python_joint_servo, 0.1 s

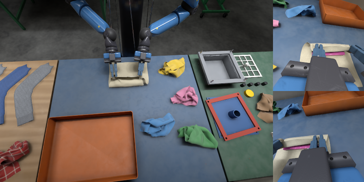R joints -46 -33 118 -51 -43 61, 373 -86 70, 86 12 -50, 15 -99 3, 10. L joints -55 -32 118 -54 -52 74, 357 66 69, 86 -11 -50, -9 -99 6, 2. Torso joints 706. Base. Camera 738 10 704, -39 5 -92, 0 100 6
right.servo_j([-0.796, -0.581, 2.063, -0.884, -0.758, 1.063])
right.gripper.move(0.010)
left.servo_j([-0.966, -0.562, 2.057, -0.951, -0.908, 1.292])
left.gripper.move(0.002)
torso.move(0.706)
base.move(0.000, 0.000, 0.000)

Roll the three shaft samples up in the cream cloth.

right.servo_j([-0.826, -0.591, 2.054, -0.917, -0.771, 1.113])
right.gripper.move(0.005)
left.servo_j([-1.005, -0.569, 2.046, -0.974, -0.931, 1.335])
left.gripper.move(0.000)
